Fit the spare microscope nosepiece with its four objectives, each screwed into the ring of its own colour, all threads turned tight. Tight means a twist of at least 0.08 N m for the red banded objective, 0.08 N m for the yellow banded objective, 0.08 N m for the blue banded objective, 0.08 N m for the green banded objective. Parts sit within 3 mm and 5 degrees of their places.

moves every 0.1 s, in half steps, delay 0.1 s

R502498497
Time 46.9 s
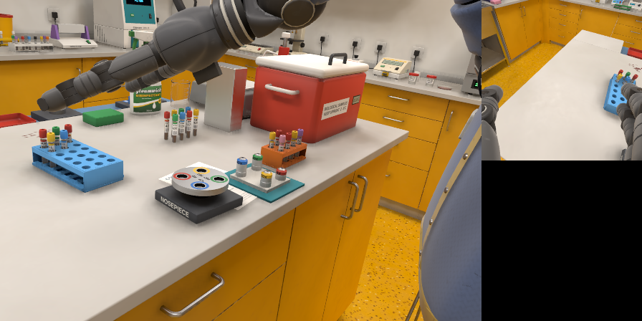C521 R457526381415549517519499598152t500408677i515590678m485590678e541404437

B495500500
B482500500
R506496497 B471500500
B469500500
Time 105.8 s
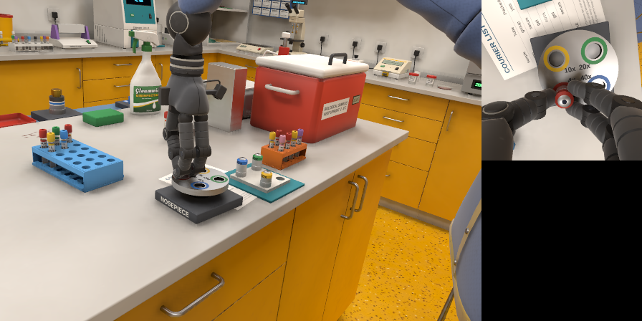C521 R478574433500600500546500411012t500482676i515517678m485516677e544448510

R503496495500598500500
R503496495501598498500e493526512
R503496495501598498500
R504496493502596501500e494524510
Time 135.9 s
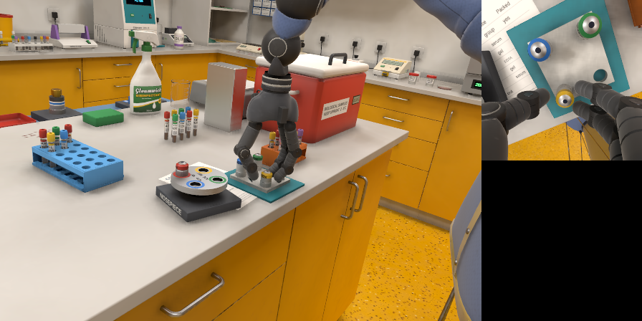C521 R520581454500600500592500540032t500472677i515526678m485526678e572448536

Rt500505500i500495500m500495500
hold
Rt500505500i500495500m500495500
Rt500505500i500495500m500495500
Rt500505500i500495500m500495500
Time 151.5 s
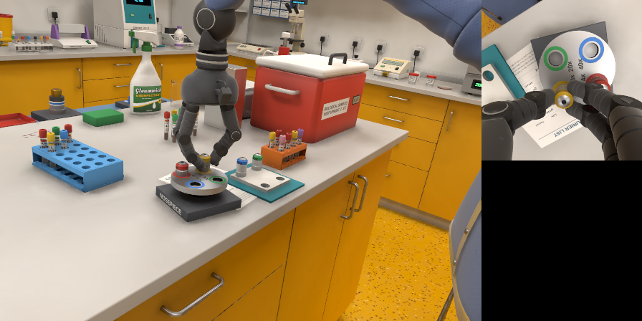C521 R488572443500600500406500467012t500482676i515516678m485516677e552455524

hold
hold
R503494495t500511496i500492497m500493498
R503492495500496500500t500504499i500497499m500498499
R500486496500484500500t500499500i500501500m500501500
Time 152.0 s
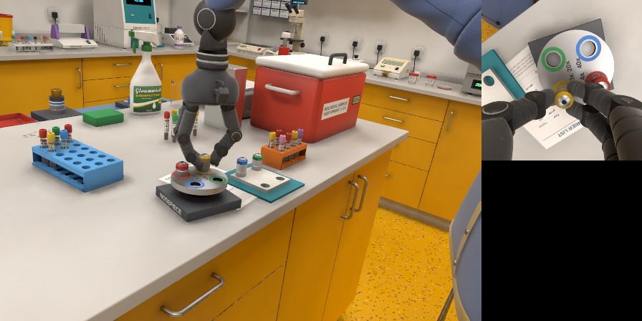C521 R488572443500600500405500470012t500482676i515516678m485516678e552453523

R500482496500466500500t500498500i500502500m500502500
R502482497500438500500t500497500i500503500m500503500e507480495
R501486498500414500500t500496499i500504499m500503499e508478493
R498492499500404500500t500495500i500506500m500505500e507480492
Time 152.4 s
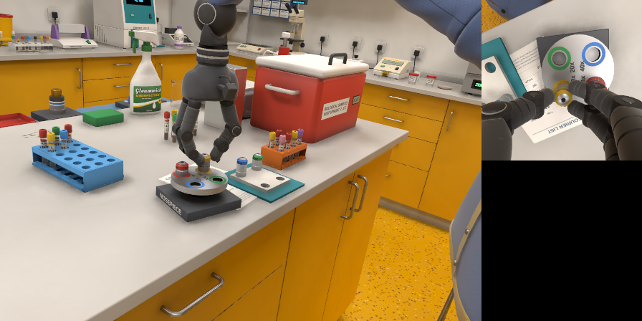C521 R488569443500600500415500447018t500479677i515518678m485520678e553450522

R497496501500402500500m500505500e506484494
R497498501498402499500m500503500
R498498499498402499500e505482491
R499498497500404500500
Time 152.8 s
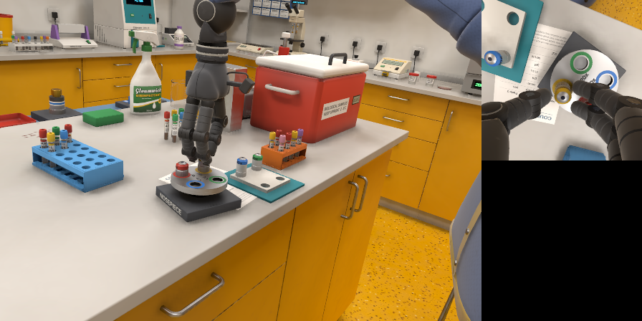C521 R488568443500600500472500404027t500474677i515524678m485524678e554446520

R498496495499404502500
R499496497499402502500e504482489
R498496499500402500500
R500498496500404500500e502480485
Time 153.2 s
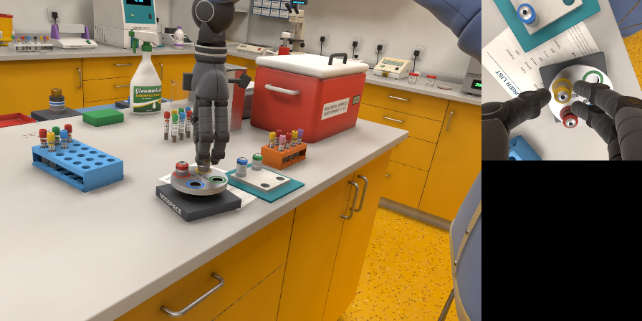C521 R487568443500600500543500410027t500474677i515524678m485524678e555441517

R498498495500402500500
R498496495499402502500e503480486
R500498496499402502500
R501498494500404500500e504480484
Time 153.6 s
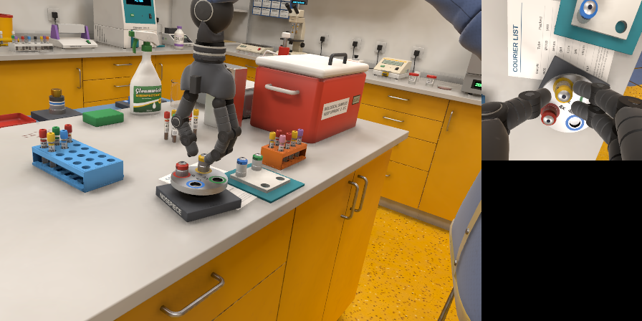C521 R487568442500600500592500461027t500474677i515524678m485524678e556436513

R500498496500404500500
R501496494500404500500e503480483
R503496495498402499500
R503496495498400499500e505478482
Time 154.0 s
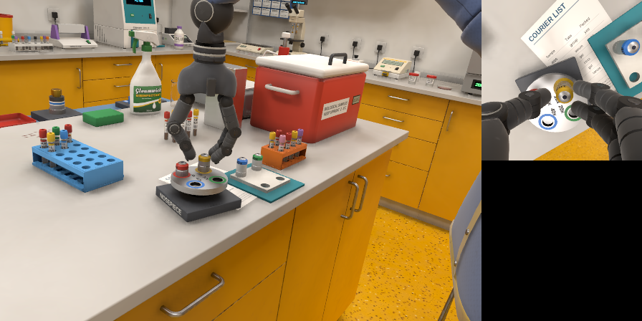C521 R487569442500600500595500532027t500474677i515524678m485524678e557431509

R504500497500402500500
R504498497499404502500e506478481
R505496496499404502500
R505496496500402500500
